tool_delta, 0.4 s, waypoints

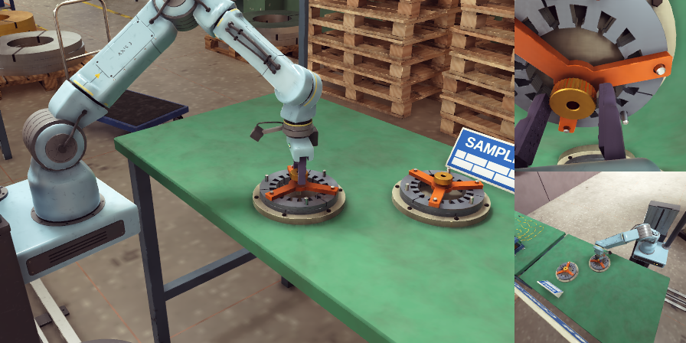R 80 565 1108, 0 100 1, -11 -1 99, 48. Base. Camera 636, -1 46 89, 100 2 0

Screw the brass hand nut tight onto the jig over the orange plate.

R518491499500500395500 B500500500
